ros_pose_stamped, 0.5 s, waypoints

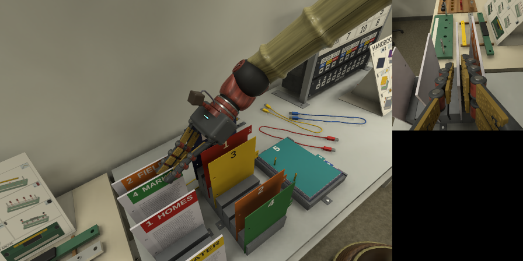R 599 617 268, 6 85 -52, 100 -8 -1, 12. Base. Camera 304 688 630, 67 -36 -65, -58 -80 -15
pose: {position: {x: 0.5992, y: 0.6172, z: 0.2684}, orientation: {x: -0.641, y: -0.589, z: -0.359, w: 0.336}}
gripper: {position: 0.0120}
base: {forward: 0.0000, left: 0.0000, turn_left: 0.000}

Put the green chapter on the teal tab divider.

pose: {position: {x: 0.5995, y: 0.6179, z: 0.2653}, orientation: {x: -0.642, y: -0.589, z: -0.360, w: 0.333}}
base: {forward: 0.0000, left: -0.0001, turn_left: 0.000}
